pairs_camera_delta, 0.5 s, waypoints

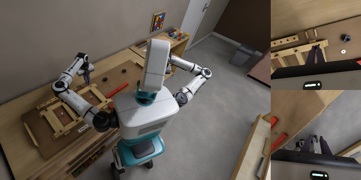R 197 -74 1182, -11 64 76, 99 12 4, 35. L -406 -66 1168, -11 65 76, 77 -42 48, 9. Base. Camera 984, 11 -64 -76

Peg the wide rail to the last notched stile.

R: position x=+0 y=+0 z=+0 | L: position x=+14 y=+8 z=+19 rotation rx=+0.2 ry=+0.3 rz=-0.2 grip=-9 | base forward=+0 left=+0 turn_left=+0.0
